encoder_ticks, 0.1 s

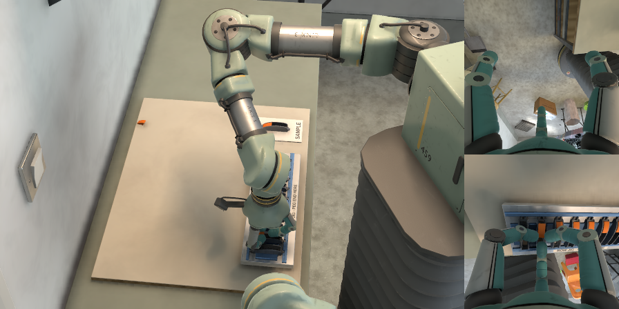R joints 90 33 -121 124 -129 84 30, 359 -173 866, -6 -12 -99, -78 -62 12, 11, tips 0 -14 133, 12 7 133, -11 7 132. L joints 107 47 -98 92 -117 116 -84, 523 293 1105, 0 0 -100, 0 -100 0, 142, tips 0 82 147, 71 -41 147, -71 -41 147. Torso joints 418. Base. Camera 722 750 2113, -21 -67 -71, -95 31 -1
3077,2426,670,3460,583,3007,2393,11,0,-14,133,12,7,133,-11,7,132,3265,2587,935,3097,718,3363,1093,142,0,82,147,71,-41,147,-71,-41,147,418,0,0,2048

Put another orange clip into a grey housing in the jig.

3055,2500,685,3499,537,2941,2403,9,0,-13,132,10,6,131,-11,7,132,3265,2587,936,3098,718,3363,1094,142,0,82,147,71,-41,147,-71,-41,147,418,0,0,2048
